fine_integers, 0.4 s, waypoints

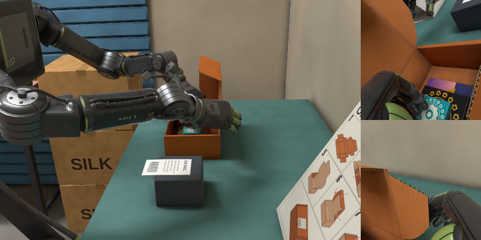R 649 -67 915, -4 69 -73, 97 19 13, 63, tips 15 8 124, 21 85 126, 4 85 126, -12 86 122, -28 88 109. L 569 106 839, 7 -7 -100, -78 62 -10, 16, tips 15 -31 124, 21 -62 125, 4 -62 126, -13 -63 122, -28 -65 109. Base. Camera 667 -978 1297, -11 92 -38, 99 10 -5
64878,-6700,91482,-15674,-19927,-7600,6251,1529,789,12426,2092,8534,12559,371,8546,12552,-1248,8604,12183,-2777,8764,10910,56902,10648,83859,-13503,27947,-1401,1554,1521,-3140,12428,2104,-6177,12495,401,-6211,12558,-1252,-6261,12155,-2779,-6491,10937,0,0,0

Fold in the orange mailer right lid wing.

64831,-6751,91603,-15670,-19924,-7605,6254,1535,743,12421,2084,8501,12524,373,8509,12562,-1298,8576,12132,-2827,8752,10928,56814,10702,82891,-13510,27907,-1427,1612,1531,-3113,12435,2099,-6126,12523,402,-6227,12565,-1256,-6314,12164,-2785,-6485,10939,2,0,-1
